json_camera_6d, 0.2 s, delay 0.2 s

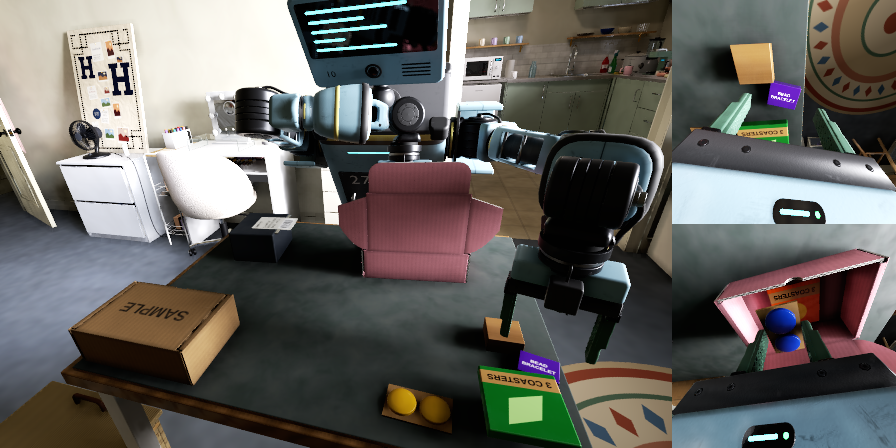R 143 -14 722, 2 98 20, 98 2 -19, 47. L 282 153 448, 6 90 43, 85 18 -49, 88. Base. Camera 419, -6 -90 -43
{"right": {"position": [0.143, -0.014, 0.722], "rotation": [0.191, -0.198, 0.961, 0.982, 0.021, -0.190], "gripper": 0.047}, "left": {"position": [0.282, 0.153, 0.448], "rotation": [0.521, -0.396, 0.756, 0.852, 0.180, -0.492], "gripper": 0.088}, "base": [0.000, 0.000, 0.000]}

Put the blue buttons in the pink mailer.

{"right": {"position": [0.144, 0.034, 0.733], "rotation": [0.191, -0.195, 0.962, 0.981, 0.023, -0.190], "gripper": 0.043}, "left": {"position": [0.281, 0.152, 0.447], "rotation": [0.521, -0.397, 0.756, 0.852, 0.180, -0.492], "gripper": 0.088}, "base": [0.000, 0.000, 0.000]}
